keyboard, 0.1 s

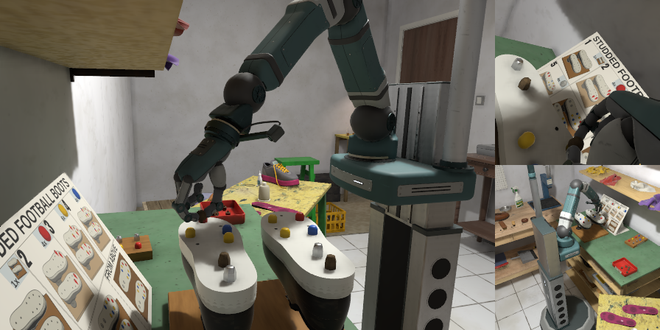R -77 203 561, 0 100 0, -72 0 -70, 3, tips 18 34 107, 18 60 109, 6 44 64. Base. Camera 409, 0 19 98, 100 -1 0

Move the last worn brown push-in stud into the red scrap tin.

> r1 w23 e2 x3
